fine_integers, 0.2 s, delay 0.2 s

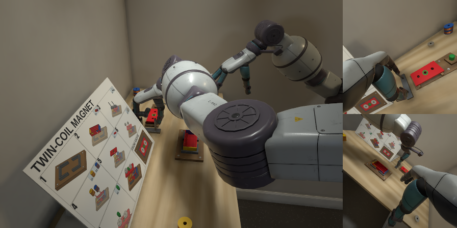R 514 -384 153, 0 0 -100, 94 33 0, 119, tips 21 -14 152, 30 130 154, 6 130 155. L 815 -232 59, 0 0 -100, -99 -15 0, 40, tips 21 -17 153, 21 -99 155, 9 -55 93. Base. Camera 523 478 570, 22 -81 -54, -96 -27 0
51425,-38412,15342,-18120,-25638,22,11900,2129,-1361,15190,2992,12962,15359,576,13028,15451,81509,-23215,5877,-23765,20498,11,3967,2135,-1659,15316,2122,-9863,15484,893,-5468,9327,0,0,0

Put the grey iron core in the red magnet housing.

51447,-38406,15336,-18120,-25639,22,11900,2124,-1353,15192,2996,12954,15362,572,13023,15453,81498,-23217,5878,-23764,20498,10,2204,2337,-3911,15007,2393,-7614,15165,894,-5425,8666,-4,0,2
